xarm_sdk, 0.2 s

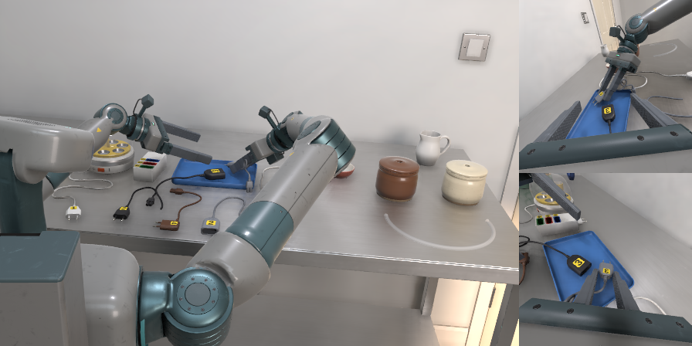R 866 -359 29, 55 51 -66, 68 -73 0, 35. L 818 -245 103, 28 -88 -39, -96 -25 -13, 117. Camera -668 -240 691, 91 -10 -40, -9 -99 5
right.set_servo_cartesian([866.2, -358.9, 28.6, 179.7, -48.8, 43.3])
right.set_gripper_position(236)
left.set_servo_cartesian([818.1, -245.2, 102.8, -162.0, -65.8, -92.1])
left.set_gripper_position(777)

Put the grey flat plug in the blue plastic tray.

right.set_servo_cartesian([866.9, -359.1, 22.1, 179.8, -48.8, 43.2])
right.set_gripper_position(292)
left.set_servo_cartesian([803.4, -222.2, 133.5, -162.2, -65.8, -92.1])
left.set_gripper_position(848)
